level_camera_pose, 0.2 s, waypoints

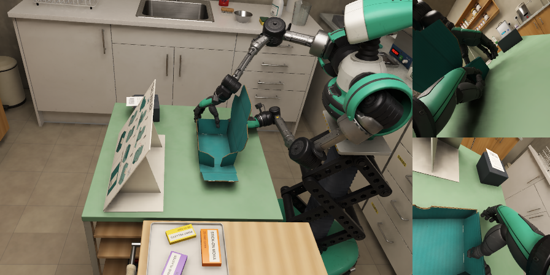R 79 834 1221, 11 99 -6, -87 13 48, 90, tips 17 -6 124, 21 99 125, 4 99 125, -13 99 122, -28 99 105. L 182 891 1220, -59 78 -20, 74 62 25, 0, tips 33 -78 94, 30 -110 122, 5 -41 64, -10 -37 59, -22 -37 54. Base. Camera 1683, 5 60 80, 100 -9 0
R520709555511599494413513548090t500500500i500500500m500500500r500500500l500500500 L546723555441578480574562525000t500500500i500500500m500500500r500500500l500500500 B500500500

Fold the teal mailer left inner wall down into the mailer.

R520709555511599494413513548088t493502500 L545723555441578480574562526000i497500500
